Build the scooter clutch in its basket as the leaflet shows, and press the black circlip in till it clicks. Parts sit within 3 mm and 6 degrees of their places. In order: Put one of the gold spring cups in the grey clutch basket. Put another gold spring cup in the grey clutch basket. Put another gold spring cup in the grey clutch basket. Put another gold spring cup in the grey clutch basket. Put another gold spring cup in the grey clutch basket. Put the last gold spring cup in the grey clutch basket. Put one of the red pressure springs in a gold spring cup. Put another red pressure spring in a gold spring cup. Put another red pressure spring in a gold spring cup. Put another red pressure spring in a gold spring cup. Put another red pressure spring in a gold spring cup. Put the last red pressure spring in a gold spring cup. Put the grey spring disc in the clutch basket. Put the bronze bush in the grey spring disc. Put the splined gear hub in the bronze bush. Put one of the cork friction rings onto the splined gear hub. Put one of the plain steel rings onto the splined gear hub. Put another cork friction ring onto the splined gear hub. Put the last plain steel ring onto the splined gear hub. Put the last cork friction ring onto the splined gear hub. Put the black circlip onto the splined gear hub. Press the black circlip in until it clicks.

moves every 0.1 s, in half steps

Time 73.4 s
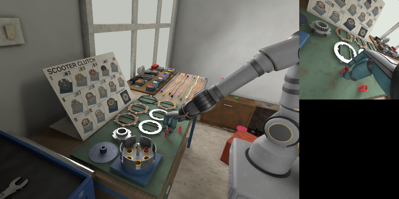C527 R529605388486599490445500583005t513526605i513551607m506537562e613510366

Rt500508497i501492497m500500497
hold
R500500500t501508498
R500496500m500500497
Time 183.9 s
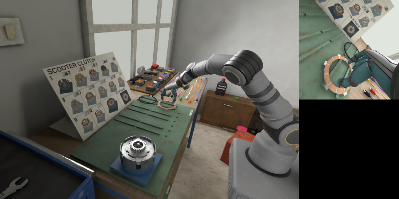C527 R537602454500600500409500542033t513508604i513571605m505536562e576529374

hold
hold
R499510504
R497522505
R495530505
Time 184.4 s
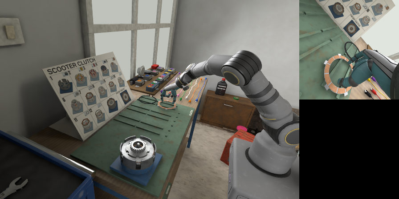C527 R536603455500600500409500542033t513508604i513571605m505536562e576530374

R497530503e485520504
R499526502e482522501
R501520502t500498500i500502500e483522498
R501514502t500492500i500508500e487516499
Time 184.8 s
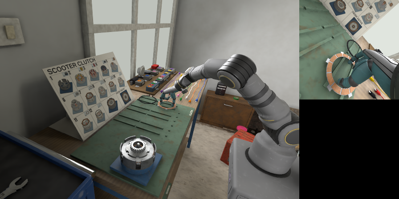C527 R536608455500600500409500542034t513507604i513571605m505536562e573533375

R501510502t500489500i500511500
R500506500
Rt500491500i500508500
Rt500490499i500510499
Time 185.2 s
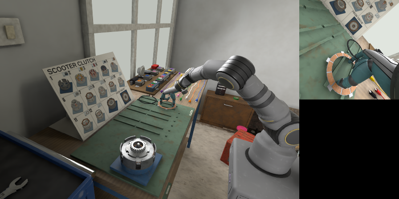C527 R536608455500600501409500542038t513505605i513575607m505536562e572534374

Rt500488499i500511498
Rt500487498i500512497
R500502500t500485498i500513497
R500496500t500484497i500515497
R499488498t500483496i500516496
R497474490t501482495i500517495
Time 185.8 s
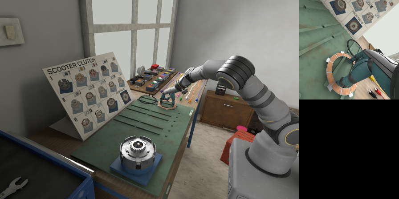C527 R536608455500600500409500542039t513504606i513575607m505536562e572534374

R492462479t500490498i500507498
R482456451498498501500t500494499i500505499m500500499
R472456421498494501500t500495499m500500498
R462462390498492501500t500495499
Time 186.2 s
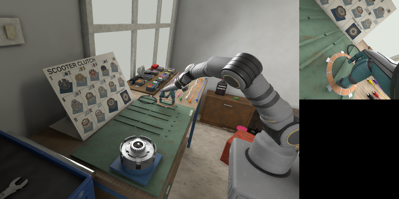C527 R534602449500600500409500541038t513504606i513574606m505536561e575530368

R454466371498492501500
R451472360498492501500
R451474358498492501500
R450476356498490501500i500506499
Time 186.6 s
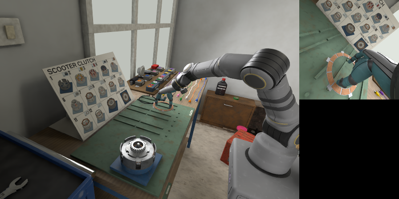C527 R527597428500600500407500537038t513504605i513574606m505536560e581525354

R450476356498490501500m500500501
R450476356498490501500e544498411
R450476356498490501500t500494499i500506500
R450476354498490501500
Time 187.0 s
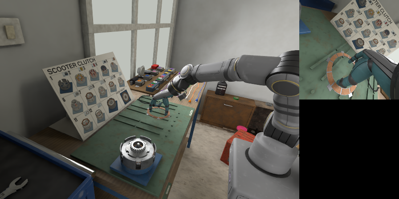C527 R520594408499600499406500533038t513505605i513574606m505536561e588523340

R450476354500490500500
R450474356498490501500e534524426
R450476356498490501500
R448476357498492501500
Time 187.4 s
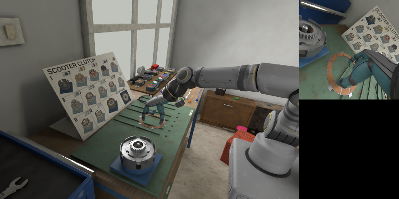C527 R511589383499600499404500527038t513505605i513575607m505536561e594526328

R448476357498490501500
R451478360498492501500
R454482371498492501500e511536458
R465498396498494501500
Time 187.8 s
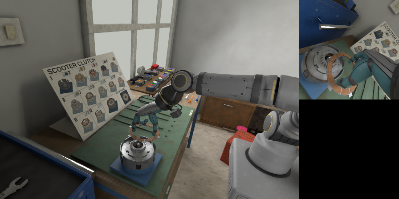C527 R504586363499600498403500523038t513505605i513575607m505536561e597531320

R474512426
R486516458498496501500
R493512481
hold
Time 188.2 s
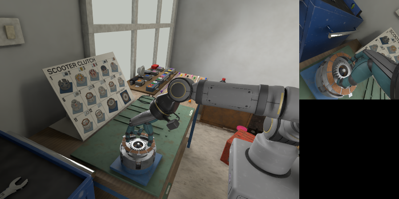C527 R500588351499600498402500521038t513505605i513575607m505536561e597535317

hold
hold
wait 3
R502498506
hold
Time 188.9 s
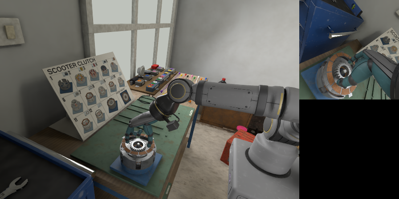C527 R500588351499600497402500520038t513505605i513575607m505536561e597535317

hold
hold
hold
R499502502506500498500
R499506502510500497500
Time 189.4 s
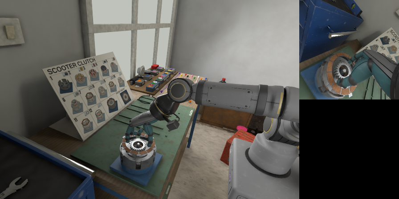C527 R500588351499600498402500521038t513505605i513575607m505536561e597535317

R499510502
R501510502506500498500
R501510502
R501508502t500497500i500500499
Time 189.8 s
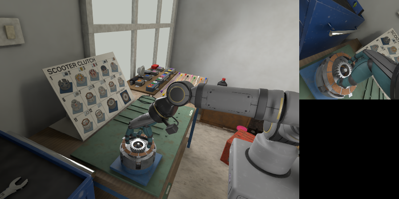C527 R500590351500600502402500521038t513505605i513575607m505536561e597536316

R501506502t500501500i500495499m500500498
Rt500502500m500500497
R501502502t500503500
Rt500505500i500496500m500500497
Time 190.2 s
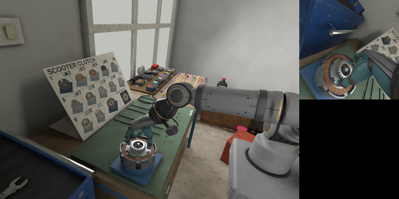C527 R500590351500600502402500521036t513505605i513570606m505536559e597537315

Rt500497499i500502499m500500504
Ri500502499
Rt500500499i500496500m500500503
Rt500502500i500502500m500501502
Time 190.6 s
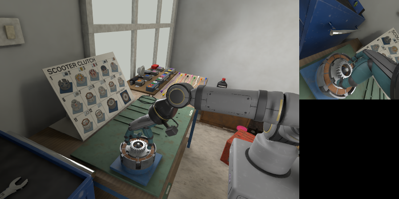C527 R500591351500600502402500521035t513505604i513569605m505536562e597537315

hold
hold
hold
R501488502
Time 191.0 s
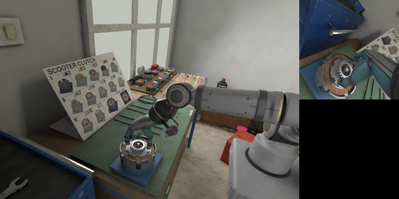C527 R500591351501600502402500521035t513507605i513572605m505537563e597537315

R501476502
R501466502
R501464502
R501472502
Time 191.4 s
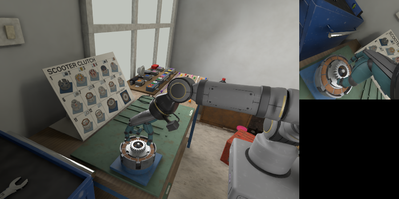C527 R500586351500600502402500521035t513507605i513572605m505537563e597536316

hold
hold
hold
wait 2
Rt499495500i500506499m500500503
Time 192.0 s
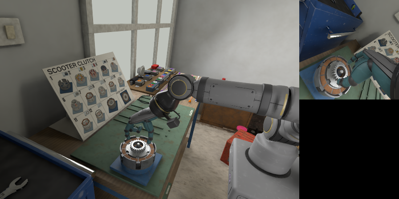C527 R500585351500600502402500521035t513507605i513572605m505537563e598535316

Rt499483498i501518496m499509519
Rt499471492i503528491m498539534
Rt499470488i504531486m498566527
Rt500478488i504522488m499566510
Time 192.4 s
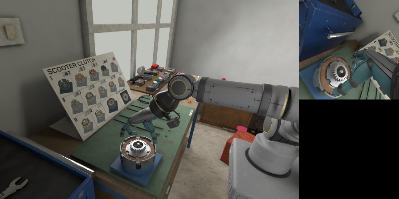C527 R500585351500600502402500521073t512487602i515593600m504554590e598535316

Rt500487489
Rt501494494
hold
R500500508t501502502i500497502m500497503
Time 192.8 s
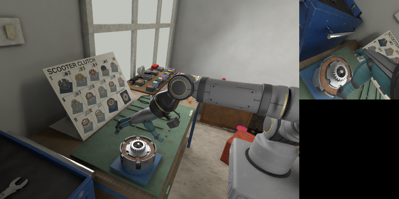C527 R500585351500600502402500521080t513470590i518609590m503610592e598535316

R503504532500504500500t500509507i500492507m500491507
R505508565500506500500t500512509i500488509m500488509
R507512600498510501500i500488508m500487508
R509516624498512501500t500506504i500487508m500488507e463484539
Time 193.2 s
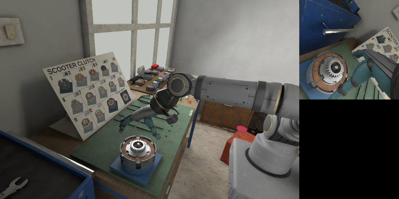C527 R500586358500600502403500523080t513479598i518599598m503599600e596534318

R511520640498516501500t500503502i500488506m500488505
R513520646500516500500t500504502i500489505m500489503
R514520648500516500500t500505503i500488503m500489502
R514520650500516500500t500507504m500489501
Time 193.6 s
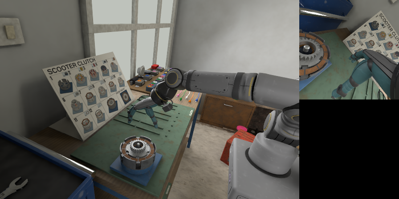C527 R502589380501600501405500531080t513485601i518585605m503585605e589532326

R514520650500516500500t500507503i500493500m500494500e446500567
R514520650500516500500t500511503i500495500m500495500
R514520648501516502500t500513502i500495500m500497500
R514520648501516502500t500506501i500499500m500499500
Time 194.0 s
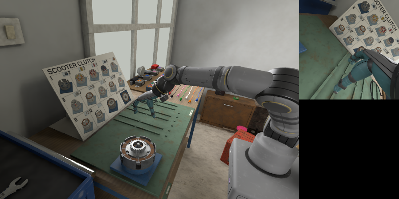C527 R504592403501600501408500539070t513495605i518577605m503578605e580532337

R514520648501516502500t500505501i500496500m500497500
R514520648500516500500t500499499i500499500m500499500
R514520648500516500500t500502499
R514520648498516501500
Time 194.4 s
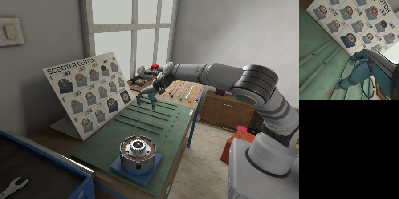C527 R506595426501600501412500547064t513499605i518575605m503576605e572535351

R514520648499516502500t500503500
R514522648499516502500i500499500m500499500
R515522645501516502500t500506501i500496500m500497500
R513520639501516502500t500501500i500499500m500499500
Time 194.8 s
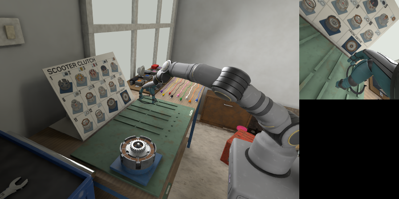C527 R507599449500600500416500554060t513502605i518574605m503575605e566542368

R514516619500514500500t500505500i500497500m500499500e488560592
R515512600501514502500t500499499i500503500m500502500e475596569
R507510562501506502500e471610539
R498506530e476590519
